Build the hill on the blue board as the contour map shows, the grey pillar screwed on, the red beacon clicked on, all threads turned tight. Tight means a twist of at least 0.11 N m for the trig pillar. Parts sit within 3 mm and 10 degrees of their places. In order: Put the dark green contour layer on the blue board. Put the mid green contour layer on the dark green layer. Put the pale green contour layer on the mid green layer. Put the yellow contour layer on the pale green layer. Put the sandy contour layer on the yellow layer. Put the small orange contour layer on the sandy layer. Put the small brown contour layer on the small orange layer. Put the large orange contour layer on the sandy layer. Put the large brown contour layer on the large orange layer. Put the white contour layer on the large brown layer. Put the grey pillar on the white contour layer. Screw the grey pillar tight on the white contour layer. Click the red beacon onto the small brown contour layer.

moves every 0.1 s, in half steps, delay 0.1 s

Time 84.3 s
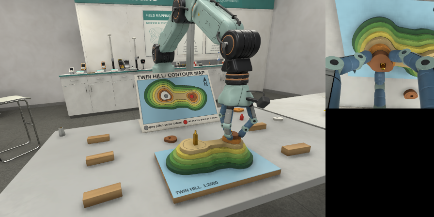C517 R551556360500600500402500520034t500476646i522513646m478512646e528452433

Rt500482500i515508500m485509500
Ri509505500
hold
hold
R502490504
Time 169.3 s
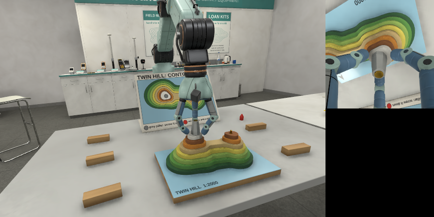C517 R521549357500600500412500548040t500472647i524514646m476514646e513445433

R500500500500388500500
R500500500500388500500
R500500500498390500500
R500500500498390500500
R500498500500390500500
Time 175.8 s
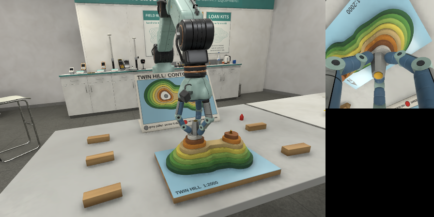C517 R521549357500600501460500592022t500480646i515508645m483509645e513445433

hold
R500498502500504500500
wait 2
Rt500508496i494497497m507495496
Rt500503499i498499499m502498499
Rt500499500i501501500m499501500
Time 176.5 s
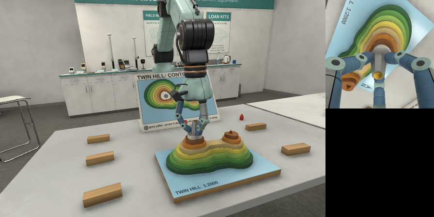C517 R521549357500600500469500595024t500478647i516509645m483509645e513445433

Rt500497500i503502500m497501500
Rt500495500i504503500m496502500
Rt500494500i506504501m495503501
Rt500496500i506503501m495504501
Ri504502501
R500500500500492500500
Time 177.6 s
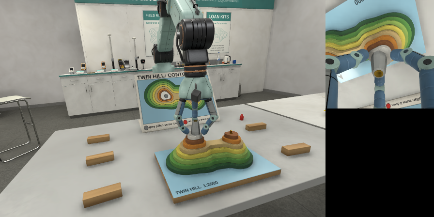C517 R521549357500600500412500547040t500472646i524514646m476514646e513445433

R500498500500390500500
R500498498500390500500
R500500498498390500500
R500502500500390500500
R500500500500390500500
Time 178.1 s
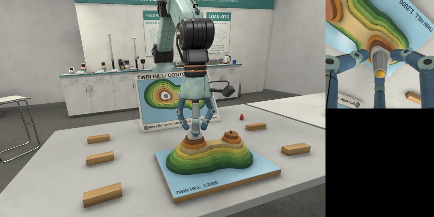C517 R521549357500600500415500447040t500472646i524514646m476514646e513445433

R500500500500388500500
R500498500500388500500
R500500500500390500500
R500500500500390500500
R500500500500388502500
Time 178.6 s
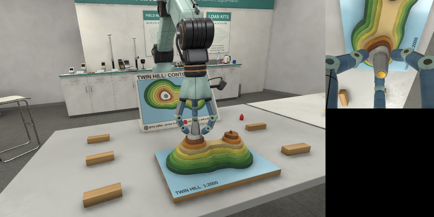C517 R521549357500600500504500400040t500472646i524514646m476514646e513445433

R500500500500390502500
R500500500500390500500
R500500500500390500500
R500500500500390500500
R500500500500390500500
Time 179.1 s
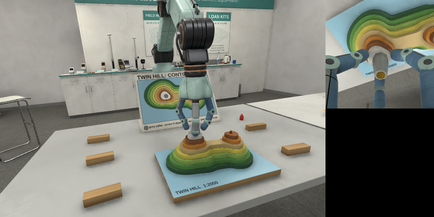C517 R521549357500600500588500453040t500472646i524514646m476514646e513445433

R500500500500388500500
R500500500500390500500
R500500500500390502500
R500500500498388502500
R500500500500390500500
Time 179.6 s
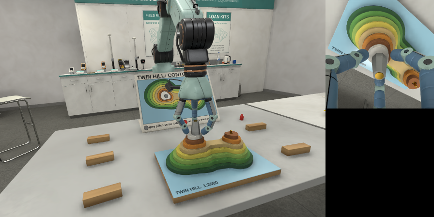C517 R521549357500600500584500554040t500472646i524514646m476514646e513445433

R500500500500390500500
R500500500500390500500
R500500500500396500500
R500500500500436500500
R500500500
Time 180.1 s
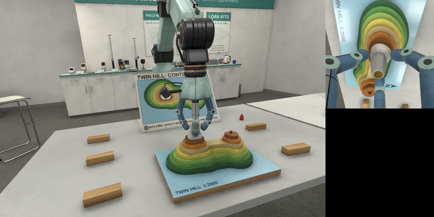C517 R521549357500600501510499600040t500472646i524514646m476514646e513445433

hold
hold
R500500500500500500500t500511500i491494500m510495500
hold
Rt500512500i490494500m510494500
Rt500501499i499500499m501499499
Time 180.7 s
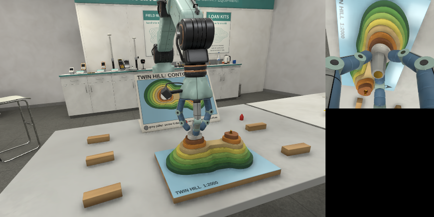C517 R521549357500600500509500600024t500479647i517509647m483510647e513445433

Rt500507496i493497496m508495495
Rt500514492i486492490m516490489
Rt500517491i483490489m519488488
hold
R500498502500526500500t500513493i488493493m515490491
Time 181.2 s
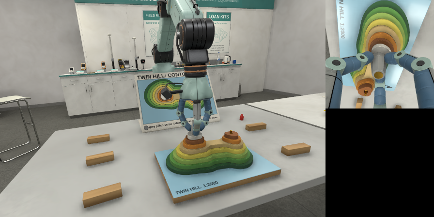C517 R521549357500600500509500600021t500481646i515508645m484510645e513445433

R500498502500574500500t500515493i486492492m517489490
R500498500500606500500t500516492i485491491m517488489
R500498500500616500500
R500498500500618500500
R498498500500618500500
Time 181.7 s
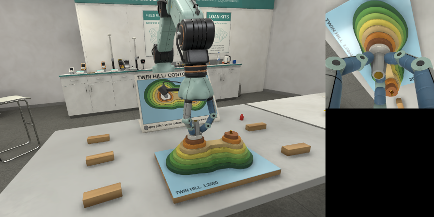C517 R522549357500600500578500563021t500481646i515508645m484510645e513445433

R498498502500618500500
R498498502500618500500
R498498502500618498500
R498498502500618498500m517486489
R498498502502616500500
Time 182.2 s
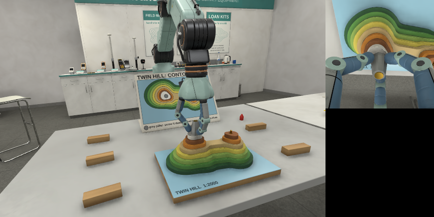C517 R522549357500600500591500458020t500482645i515508645m485511646e513445433

R498498502502618500500
R496498502500618500500
R496498502500618498500
R498498504500616498500
R498498504500618500500t500514493i483491490m515484488
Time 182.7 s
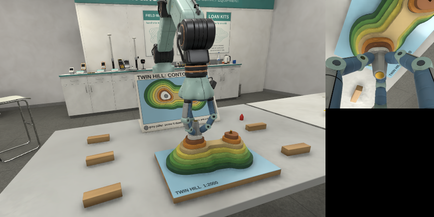C517 R522549356500600500503500400021t500482645i516508645m486511645e513445433

R498498504500618500500
R498498504500618500500i481492490m514483489
R500498504500618498500
R500498502500618498500
R500498502502618500500i480494490m513483489
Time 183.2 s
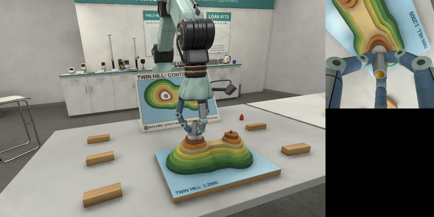C517 R521549356500600500407500463020t500482645i517507645m487511645e513445433

R500498502502616500500
R500500502500616500500
R500498502500618500500i480495490m512482490
R500498502500594500500
R500500502500544500500
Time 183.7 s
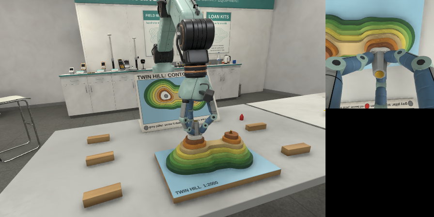C517 R522549357500600500417500555020t500481646i518506645m487511645e513445433

R498500500500512500500i478498490m510481490
R498500500
Ri477500490m508480491
Rt500508497i489498496m506492496
Rt500500501i500499500m501500500
Rt500498500i502501500m498501500
Rt500496500i503503500m496501500
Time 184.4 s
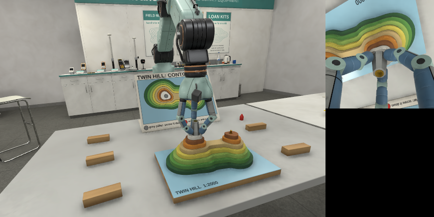C517 R521549357500600500423500564024t500479647i520504645m488513645e513445433

Rt500493499i505506500m491503500
R500500500t500492500i505507501m489503501
Rt500495500i503506501m491502501
Ri501504501m495500501
R500488500i501503501
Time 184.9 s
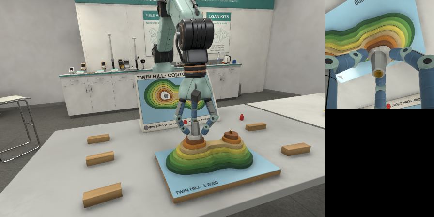C517 R521549357500600500423500564041t500471646i525513646m476515646e513445433

R500466500m499500501
R502436502500498500500
R506410506500492500500
R511400514500488500500
R517410521500486500500
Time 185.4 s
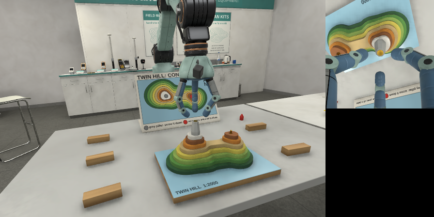C517 R523531358500600500420500560042t500471646i525514647m475515647e513436439

R527434531500486500500
R538468543502486500500
R552490560502484500500
R567498579502480500500
R578498593500478500500
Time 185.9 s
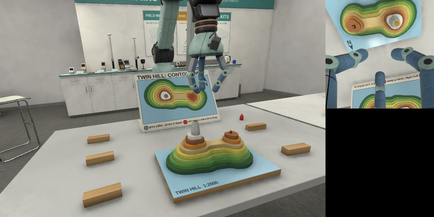C517 R535522372500600500412500547042t500471646i525514647m475515647e517423450

R584500599500476500500
R584502597502474500500
R584504597502472500500
R584508597502472500500
R582514597502472500500
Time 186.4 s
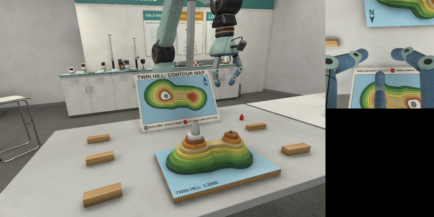C517 R558522399499600500403500524043t500471646i525514647m475515647e525413466

R582522597502470498500
R582526595502472498500
R582534593502472500500
R580544591502472500500
R575554589502474498500
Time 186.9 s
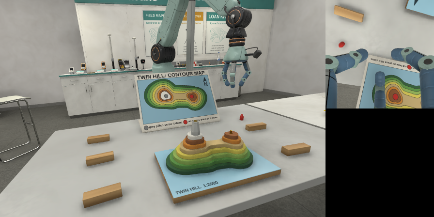C517 R580531425499600500400499497042t500471646i525514647m475515647e535412474

R571564583500476498500
R567576577500476498500
R563586572502478498500
R554590562502480498500
R546592550500484498500
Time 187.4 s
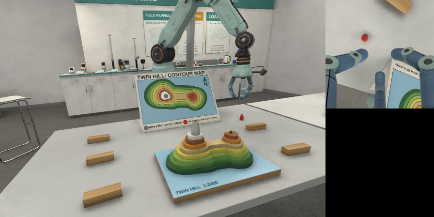C517 R597552446499600500403499475042t500471646i525514647m475515647e552420475

R533582537500488498500
R517562519500492498500
R506538508
R500516502
hold
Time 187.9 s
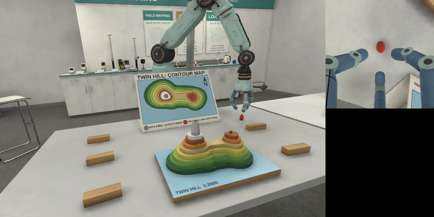C517 R602566452500600500405500469042t500471646i525514647m475515647e562429474

hold
hold
R502514496
R502530492
R502536494
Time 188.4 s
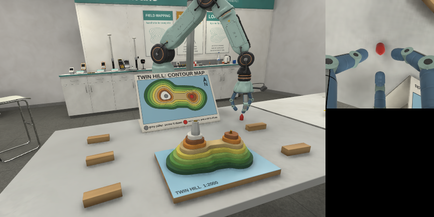C517 R602569451500600500405500469042t500471646i525514647m475515647e563432472

R502534496
R500534498
R498530500
R500518500
R500504500
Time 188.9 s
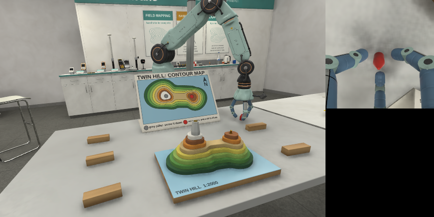C517 R602577450500600500405500469042t500471646i525514647m475515647e566437470

hold
hold
Rt500505501i494497500m505496500
Rt500511501i489494500m510493500
Rt500512500i489494500m511493500
Rt500513500i489494500m511494500
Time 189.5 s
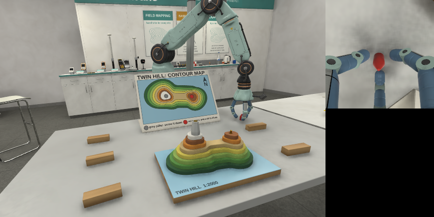C517 R602577450500600500405500469028t500478647i519511647m481511647e566437470

Rt500505498i494497497m506497497
Rt500501499i498499499m501499499
Rt500507496i491495495m509495495
Rt500513494i484491491m516491491
R500498500t500517492i479488487m522488487
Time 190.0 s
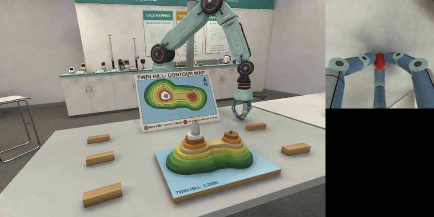C517 R602577450500600500405500469014t500485646i513508646m487507646e566437470

R498480496m521488487
R491460486500502500500
R478446461500506500500
R463440435502514500500
R449446412502522500500
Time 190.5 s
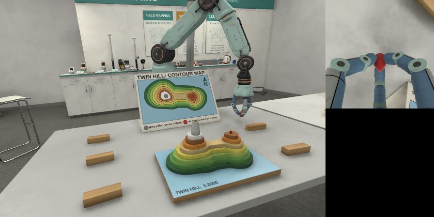C517 R599568445500600500404500472013t500486646i513507646m488507646e558430469

R440458396500528502500
R436468390500532502500
R436472388498534500500
R436472388498536500500
R436470388500538502500
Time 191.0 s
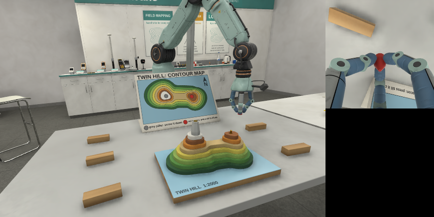C517 R582558416501600500400501501013t500486646i513507646m488507646e544428457

R434472388500538502500
R436474390498536502500
R436472390498534502500
R436472390498532500500
R440474396498528500500
